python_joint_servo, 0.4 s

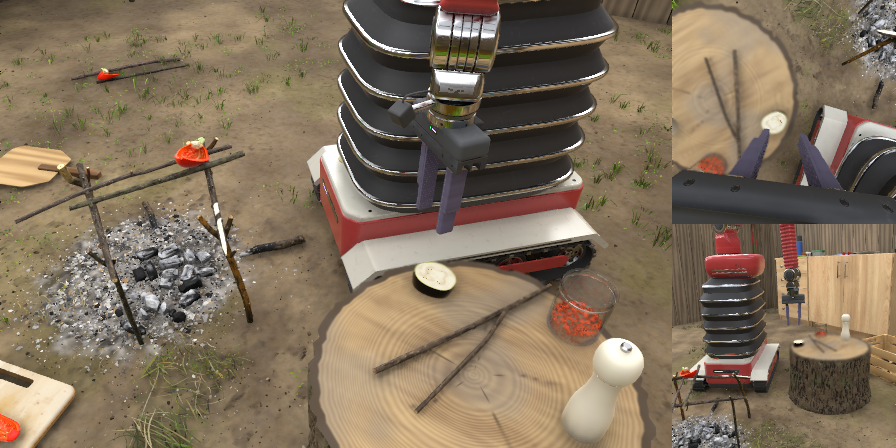R joints -63 71 104 -3 5 58, 232 414 439, 0 0 -100, 14 -99 0, 52. Camera 536 1009 968, -18 -74 -65, -97 24 1
arm.servo_j([-1.102, 1.244, 1.809, -0.056, 0.091, 1.019])
arm.gripper.move(0.052)

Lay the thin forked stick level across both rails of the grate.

arm.servo_j([-1.289, 1.356, 1.644, 0.017, 0.142, 1.064])
arm.gripper.move(0.030)
